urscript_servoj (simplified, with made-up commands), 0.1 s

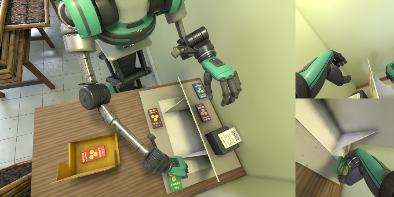R joints 54 17 -31 56 55 -59 -66, 683 -157 928, 37 -15 -92, 37 93 0, 51, tips 15 14 124, 21 80 125, 4 81 125, -13 75 121, -28 76 109. L joints 41 14 -32 125 -5 -77 31, 540 42 1223, 70 -12 -71, -70 12 -71, 42, tips 14 -19 124, 21 -75 125, 4 -75 125, -12 -76 122, -27 -78 109. Torso joints 327. Base. Camera 537 -296 1606, -28 32 -91, 55 83 12
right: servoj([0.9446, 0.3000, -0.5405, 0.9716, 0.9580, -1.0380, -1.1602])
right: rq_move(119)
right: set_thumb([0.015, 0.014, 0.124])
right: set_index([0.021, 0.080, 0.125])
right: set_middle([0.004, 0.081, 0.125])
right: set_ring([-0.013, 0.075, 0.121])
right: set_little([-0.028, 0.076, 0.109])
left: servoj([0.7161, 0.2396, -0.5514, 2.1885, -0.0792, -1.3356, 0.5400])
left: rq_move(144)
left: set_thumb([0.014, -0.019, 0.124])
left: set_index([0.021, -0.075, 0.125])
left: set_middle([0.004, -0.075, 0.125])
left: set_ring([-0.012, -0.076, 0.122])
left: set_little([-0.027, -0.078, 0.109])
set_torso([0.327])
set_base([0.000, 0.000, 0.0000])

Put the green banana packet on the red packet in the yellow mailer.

right: servoj([0.9767, 0.3204, -0.5345, 1.0343, 0.9516, -1.1099, -1.1068])
right: rq_move(159)
right: set_thumb([0.015, 0.027, 0.122])
right: set_index([0.021, 0.071, 0.124])
right: set_middle([0.004, 0.076, 0.124])
right: set_ring([-0.013, 0.074, 0.121])
left: rq_move(145)
left: set_middle([0.004, -0.076, 0.125])
set_base([0.000, 0.000, -0.0002])
